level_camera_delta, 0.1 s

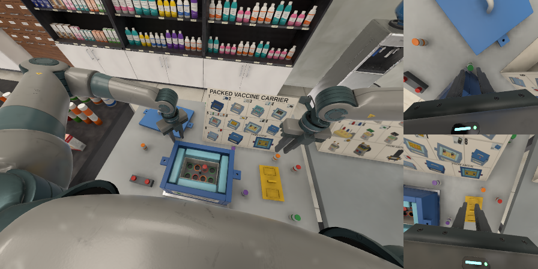R 332 507 246, -1 100 0, 98 1 -19, 23. L -125 600 354, 0 100 0, 77 0 64, 36. Base. Camera 695, 0 85 53, 100 0 0

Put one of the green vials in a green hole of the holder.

R510510502500500499500 L500501501500500500500 B500500500
